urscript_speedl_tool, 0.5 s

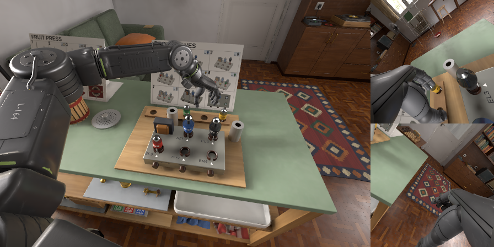R 520 351 53, 0 100 0, 33 0 95, 81, tips 13 -10 103, 18 89 104, 3 90 105, -11 90 102, -24 88 86. L 73 366 453, -1 100 -1, -97 -1 -25, 49, tips 12 -8 104, 18 -70 105, 4 -70 105, -10 -70 102, -23 -72 91. Base. Head 19 46. Camera 536, 0 72 69, 100 0 0

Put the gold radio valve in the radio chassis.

speedl(in_tool([-0.001, 0.000, 0.001, 0.00, 0.00, 0.00]), a=5) # right
rq_move(0) # right
set_thumb([0.000, 0.000, 0.000]) # right
set_index([0.000, 0.000, 0.000]) # right
set_middle([0.000, 0.000, 0.000]) # right
set_ring([0.000, 0.000, 0.000]) # right
set_little([0.000, 0.000, 0.000]) # right
speedl(in_tool([-0.058, -0.159, 0.083, 0.00, 0.00, -0.02]), a=5) # left
rq_move(99) # left
set_thumb([0.000, 0.000, 0.000]) # left
set_index([0.000, 0.000, 0.000]) # left
set_middle([0.000, 0.000, 0.000]) # left
set_ring([0.000, 0.000, 0.000]) # left
set_little([0.000, 0.000, 0.000]) # left
set_base([0.000, 0.000, 0.000])
set_head([0.00, 0.00])
